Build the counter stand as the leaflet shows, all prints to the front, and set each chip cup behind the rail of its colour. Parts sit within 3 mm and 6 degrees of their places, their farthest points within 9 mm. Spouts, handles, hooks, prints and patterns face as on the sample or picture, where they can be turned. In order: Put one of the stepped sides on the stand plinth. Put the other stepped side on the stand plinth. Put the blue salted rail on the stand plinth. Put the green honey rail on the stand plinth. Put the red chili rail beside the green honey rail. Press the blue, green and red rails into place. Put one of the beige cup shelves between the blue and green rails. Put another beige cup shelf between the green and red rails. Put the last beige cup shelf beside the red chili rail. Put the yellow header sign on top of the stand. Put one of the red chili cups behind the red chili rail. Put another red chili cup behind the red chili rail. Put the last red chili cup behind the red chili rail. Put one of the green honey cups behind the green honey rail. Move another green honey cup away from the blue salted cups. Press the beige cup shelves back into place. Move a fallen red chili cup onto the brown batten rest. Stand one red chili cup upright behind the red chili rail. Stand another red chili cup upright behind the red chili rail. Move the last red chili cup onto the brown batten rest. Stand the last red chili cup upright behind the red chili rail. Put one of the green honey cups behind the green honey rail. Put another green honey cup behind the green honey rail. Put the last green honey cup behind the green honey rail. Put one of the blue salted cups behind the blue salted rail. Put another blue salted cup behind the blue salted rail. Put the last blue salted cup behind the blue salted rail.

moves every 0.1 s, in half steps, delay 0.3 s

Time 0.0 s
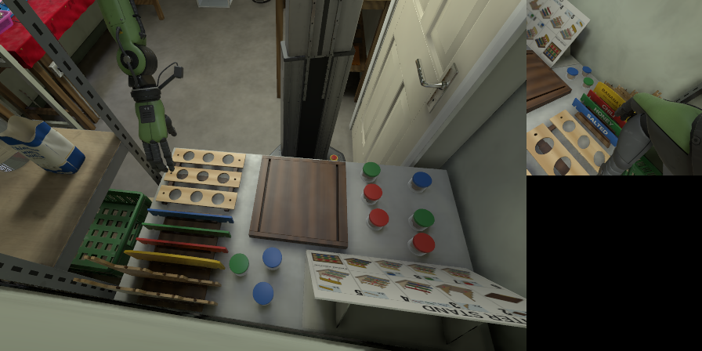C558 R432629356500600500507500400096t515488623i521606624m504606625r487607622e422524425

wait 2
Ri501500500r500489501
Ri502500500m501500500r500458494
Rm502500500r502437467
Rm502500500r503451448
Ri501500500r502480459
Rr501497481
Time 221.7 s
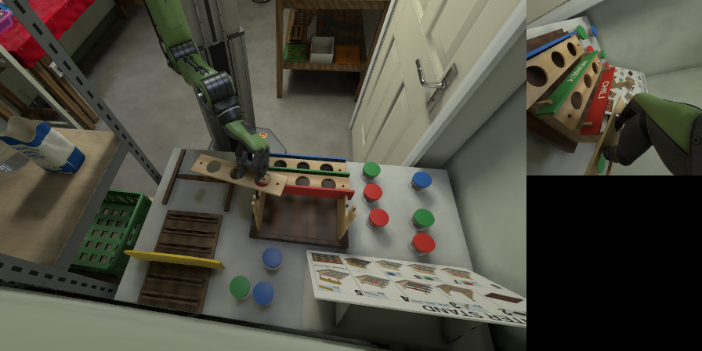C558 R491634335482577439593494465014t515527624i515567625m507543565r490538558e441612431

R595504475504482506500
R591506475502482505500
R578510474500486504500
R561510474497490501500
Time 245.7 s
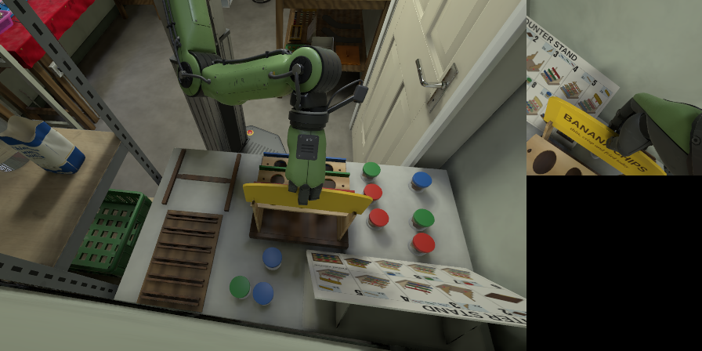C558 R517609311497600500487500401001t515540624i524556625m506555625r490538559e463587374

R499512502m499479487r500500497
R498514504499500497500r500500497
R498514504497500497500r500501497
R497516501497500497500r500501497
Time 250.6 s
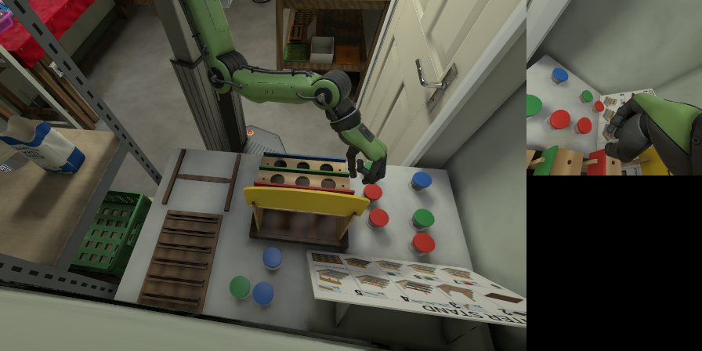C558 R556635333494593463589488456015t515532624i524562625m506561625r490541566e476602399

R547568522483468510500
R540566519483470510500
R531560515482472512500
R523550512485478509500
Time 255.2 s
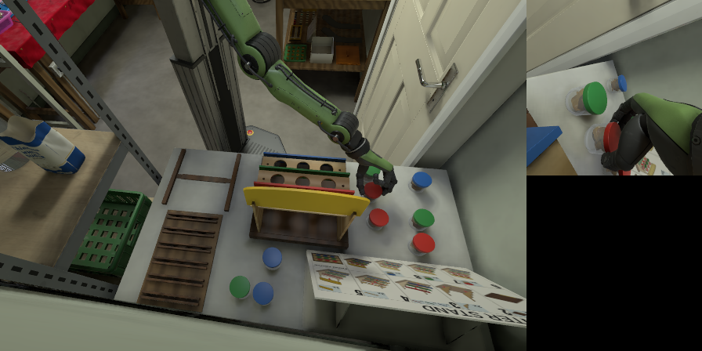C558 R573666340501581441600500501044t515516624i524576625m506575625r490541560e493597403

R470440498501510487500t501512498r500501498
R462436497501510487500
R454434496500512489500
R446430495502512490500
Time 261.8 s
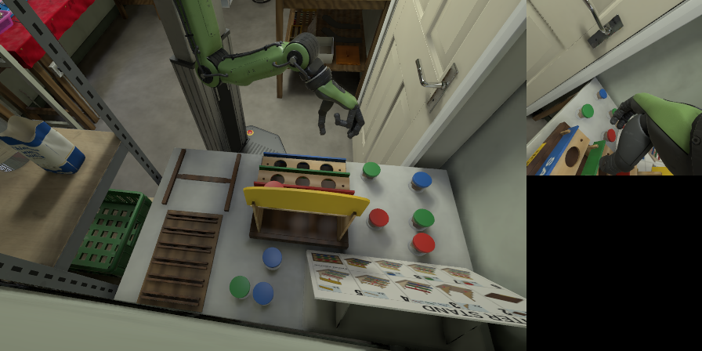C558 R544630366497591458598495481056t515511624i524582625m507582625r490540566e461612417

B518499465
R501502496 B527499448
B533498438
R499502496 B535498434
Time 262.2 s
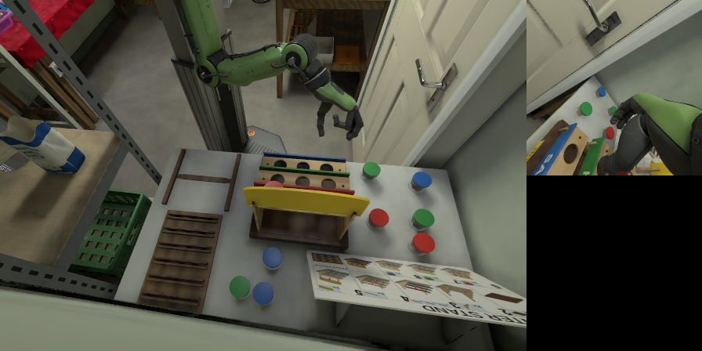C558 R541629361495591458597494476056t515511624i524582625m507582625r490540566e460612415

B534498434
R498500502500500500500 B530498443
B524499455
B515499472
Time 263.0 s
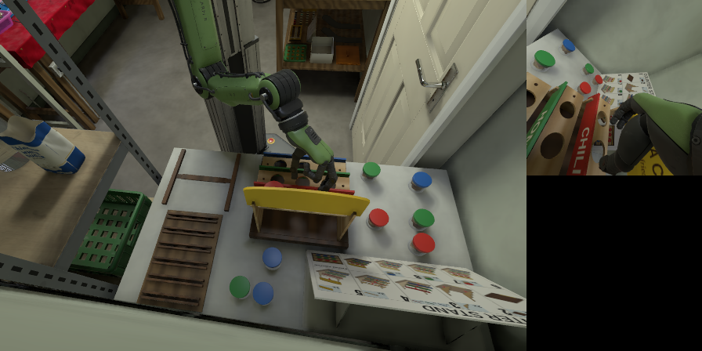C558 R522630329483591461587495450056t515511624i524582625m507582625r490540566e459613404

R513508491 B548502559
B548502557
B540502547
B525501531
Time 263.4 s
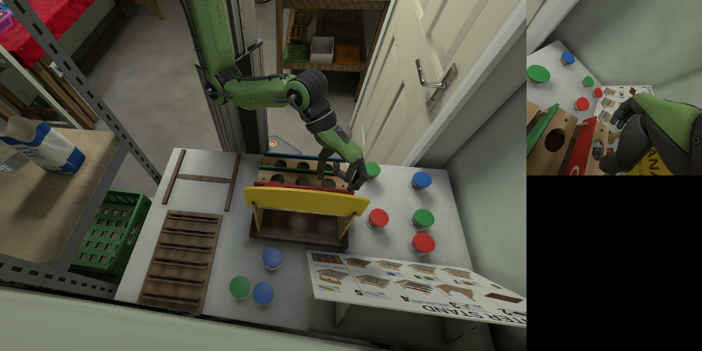C558 R549629326489591460592494462056t515511624i524582625m507582625r490540566e477613393

R490492507
R489494503
hold
hold
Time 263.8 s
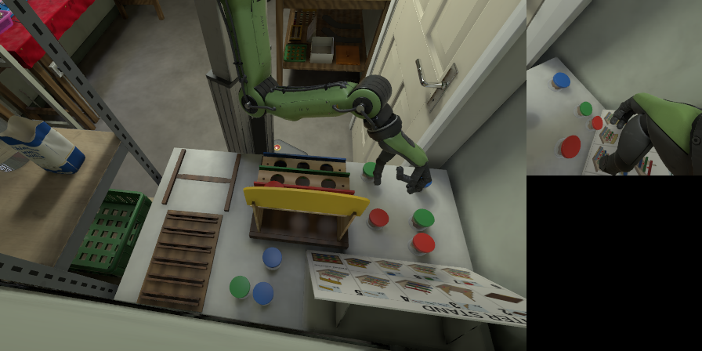C558 R572630325492591459596495471056t515511624i524582625m507582625r490540566e493612385

hold
hold
hold
hold
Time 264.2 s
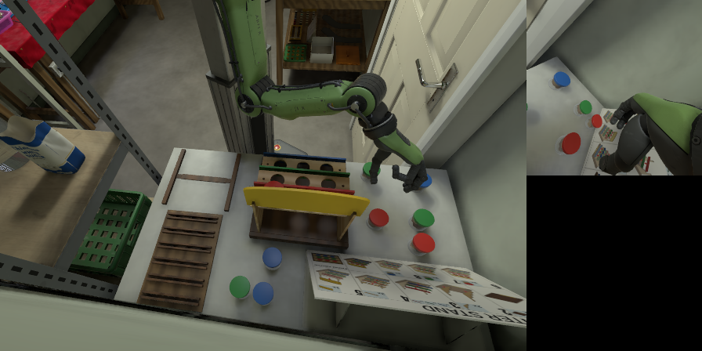C558 R569630325492591459595495470056t515511624i524582625m507582625r490540566e492612385

hold
hold
R501512498499498502500
R497528495498496506500
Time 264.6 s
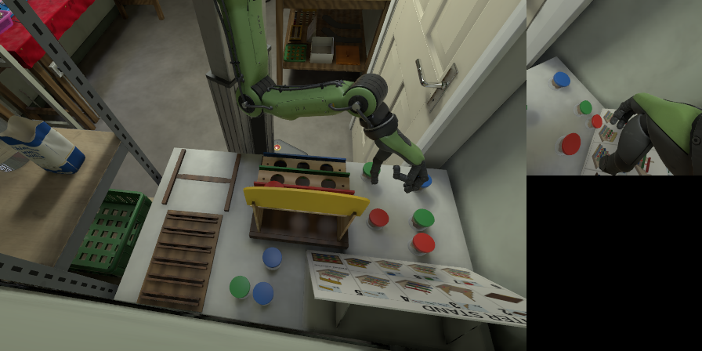C558 R569629325492591459595495470056t515511624i524582625m507582625r490540566e492612385

R494552492497492511500
R497572489496488513500
R505590485495486515500
R513596483495484515500
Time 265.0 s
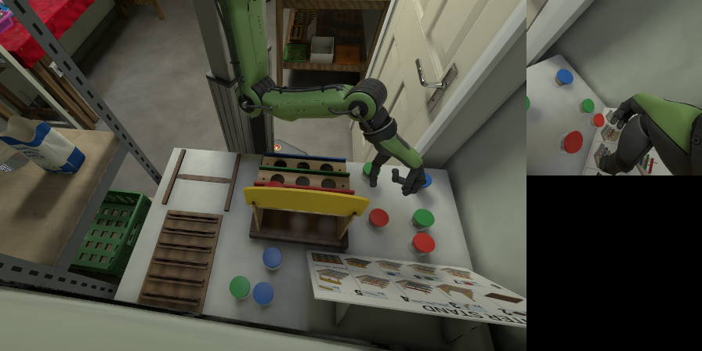C558 R569635324490590457596498473056t515511624i524582625m507582625r490540566e491613385

R519590485495484511500
R522576490496486507500
R516556494496490505500
R511536499499494504500
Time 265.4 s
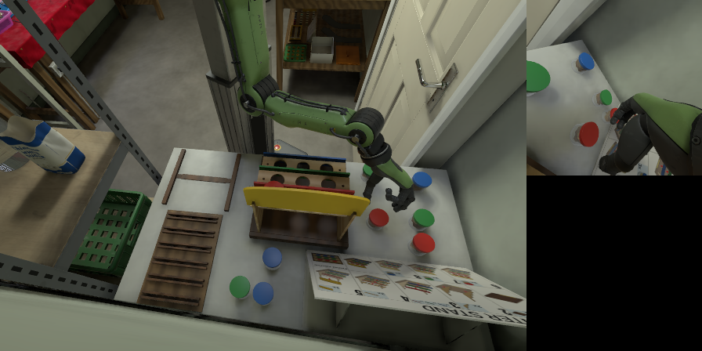C558 R571654320485587453598508484056t515511624i524582625m507582625r490540566e494612386

R506516500
R502504501
hold
hold
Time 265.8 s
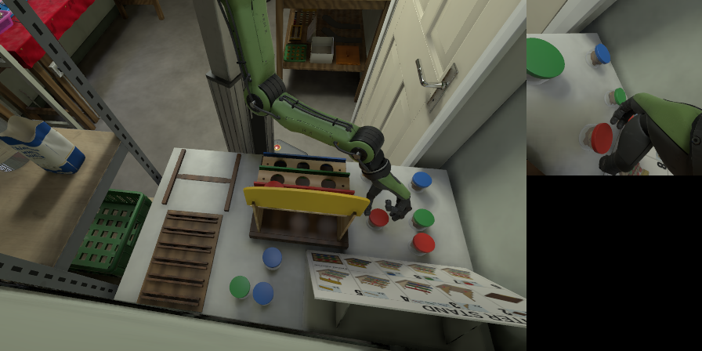C558 R573662319485586451599511489056t515511624i524582625m507582625r490540566e497612385

hold
R502512501
R502524501
R501530502
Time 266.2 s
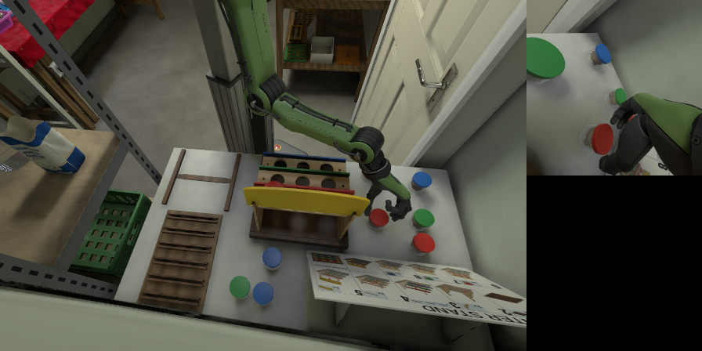C558 R573663319485586451599510489056t515511624i524582625m507582625r490540566e497612385

R499526502
R500516500500500500500
hold
hold
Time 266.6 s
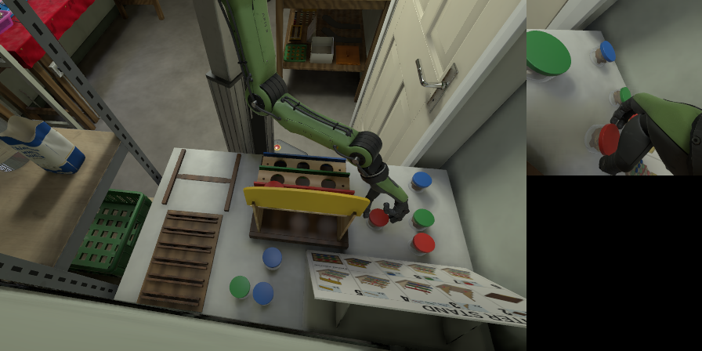C558 R573668320486586452599510489056t515511624i524582625m507582625r490540566e498612386

hold
Rt500505500i500495500m500495500
hold
Rt500505500i500495500m500495500
Rt500504500i500495500m500495500
Rt500499500i500499500m500495500
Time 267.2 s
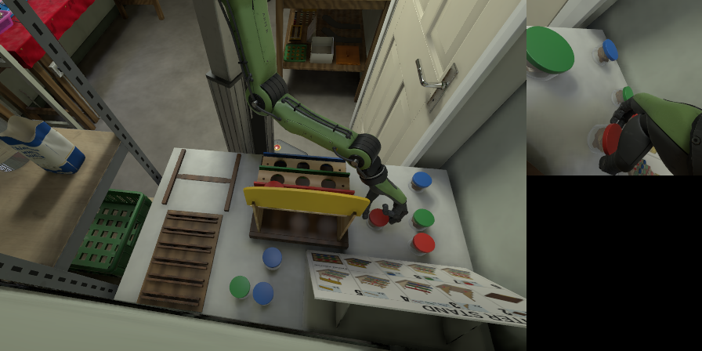C558 R573669320486586452599510489051t515513624i524580625m506579626r490540566e498612385

Rt500504500i500499500m500499500
Rt500509499i499497500m500498499r500500498
Rt501514498i499495499m500496498r500500497
R500494500t501512498r500500497
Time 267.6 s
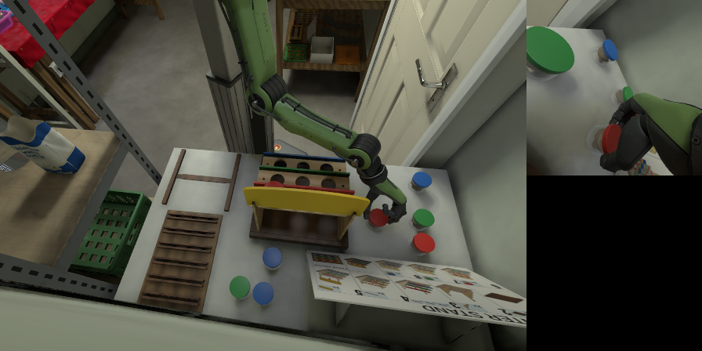C558 R573669320486586452599510489048t515513625i524577626m507575626r490540566e498612385

R500482500t501512498i500493499m500493498r500500497
R498462501497502497500r500500497
R491442503496504493500r500500497
R480426504495506488500i499493499r500500497
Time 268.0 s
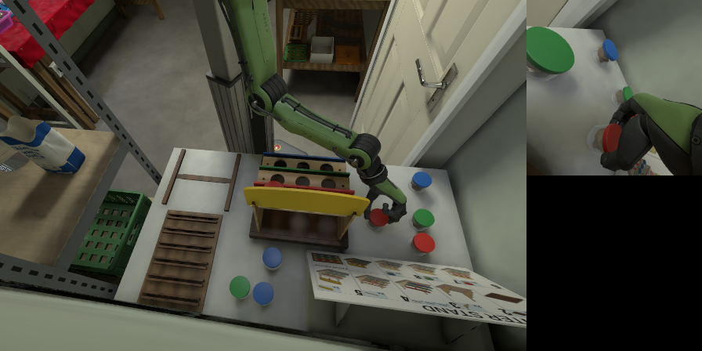C558 R573668320486586452599510489045t515516624i524577625m507576625r490540563e498612385

R472414504494508486500
R463410506493510488500r500501498
R457410504495510488500
R451414504495510490500
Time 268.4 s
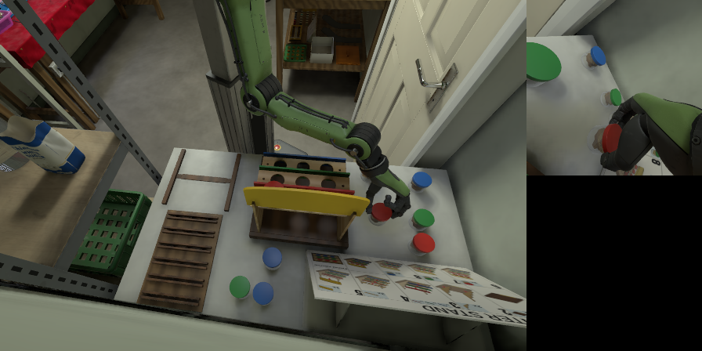C558 R571655320489586449599504486045t515516624i524576625m507576625r490540559e491613387

R443416504494512492500r500501499
R432426503497514495500
R422440502499516498500
R414456501501518502500r500501499
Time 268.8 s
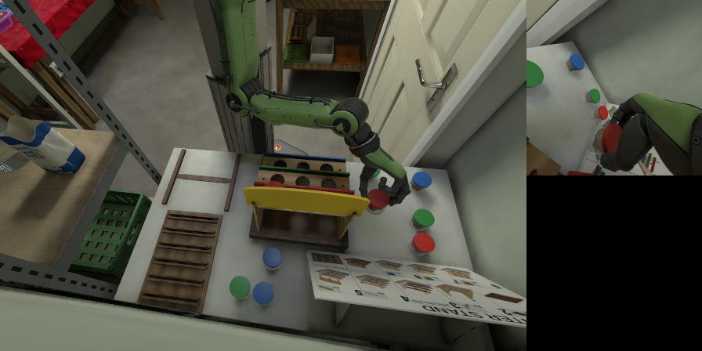C558 R562636321493584446598495479045t515516624i524576625m507576625r490541557e478612385

R406474499504520507500
R404490499505524510500
R402502498507526512500
R409510498508526515500
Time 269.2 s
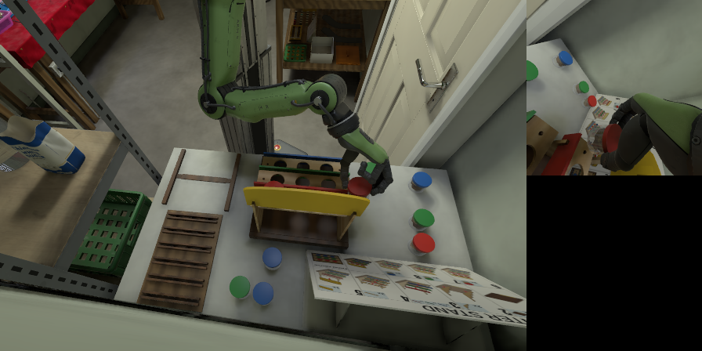C558 R545625322487584447594494467045t515516624i524576625m507576625r490543556e461607378

R423518500508526515500
R444520500509522511500
R466518500507516506500
R485510500503510503500
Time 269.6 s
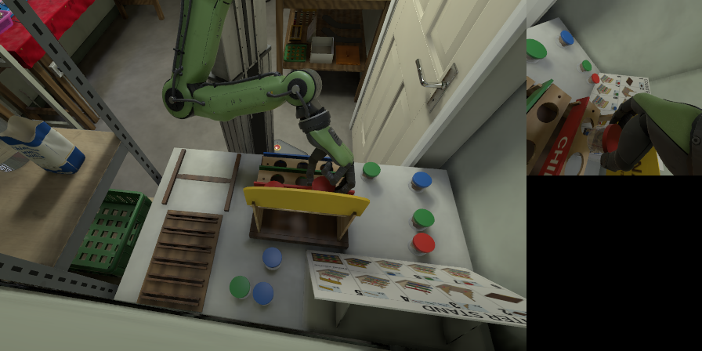C558 R525626322471585455587504451045t515516624i524576625m507576625r490543556e447597371

R496504501
hold
hold
hold
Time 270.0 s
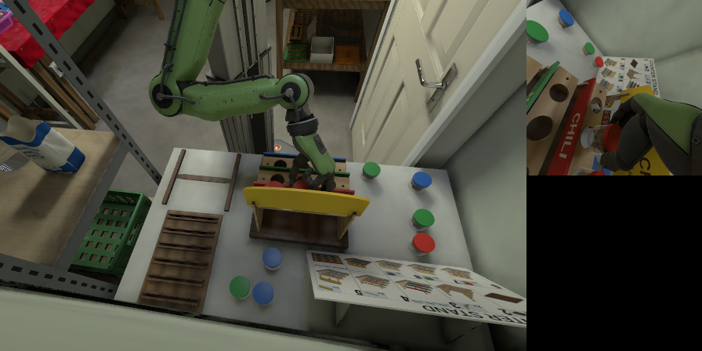C558 R518629322463585462581509442045t515516624i524576625m507576625r490543556e445596371

hold
R504508501502500501500
R506514502
R504518499502500499500
R502518499502500499500
R500518500
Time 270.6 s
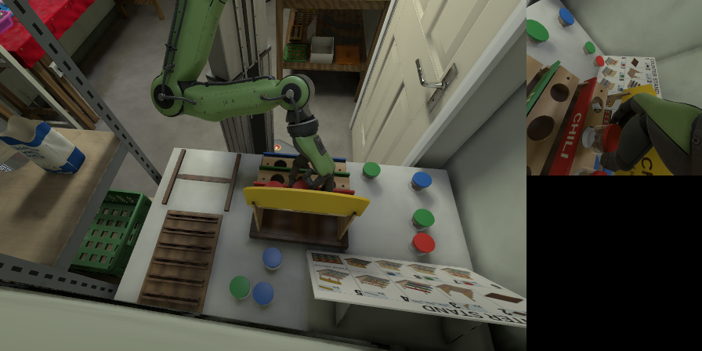C558 R519631323463585463581510442045t515516624i524576625m507576625r490543556e446597372

R500514500
R500508500
R502504501500500500500
hold
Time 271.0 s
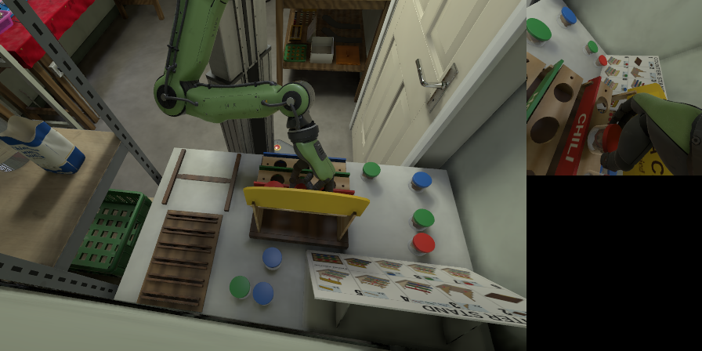C558 R519634322464586464581511443045t515516624i524576625m507576625r490543556e446598373

hold
R500500500500500500500
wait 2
Rt501507500i500497500m500497500
Rt499500500i500499500m500499500
Rt500499500i500501500m500501500
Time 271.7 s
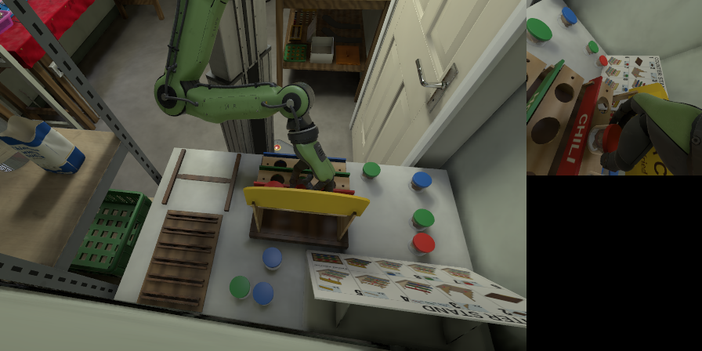C558 R519634322464586465581511443045t515516624i524576625m507575625r490543556e446598373

R500502500t500498500i500503500m500503500
Rt500497500i500504500m500504500
Rt500497500i500504500m500504500
Rt500498500i500503500m500504500r500499503
Rr500499505
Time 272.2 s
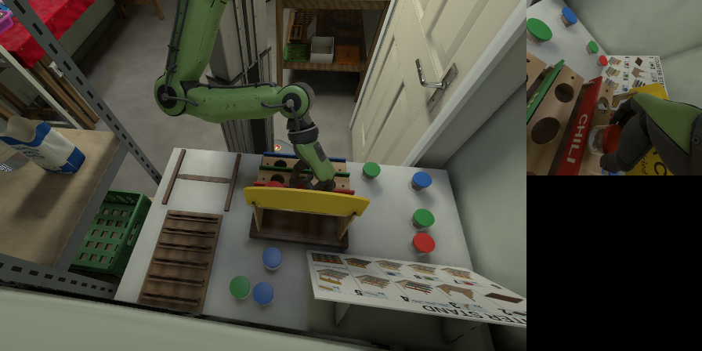C558 R519635322464586465581511443050t515513624i524578625m507578625r490543556e446598373

R500492500r500499505
R499480502498500501500r500499505
R508472502497498503500t500501500r500499505
R520472502496490505500r500499504
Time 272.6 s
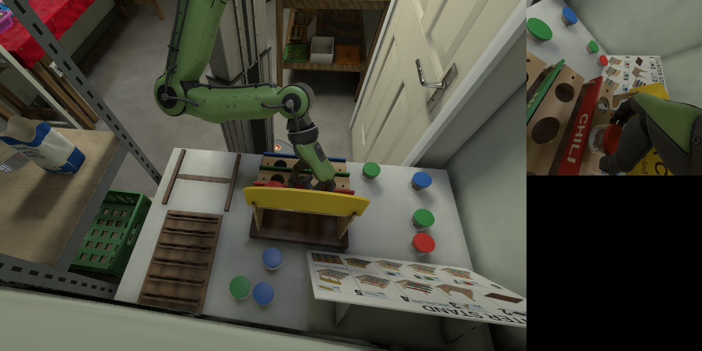C558 R519635322464586465581511443056t515511624i524582625m507582625r490542560e446598373

R542482498498484506500
R568492497499478504500
R590504493502476501500
R598516487501478496500
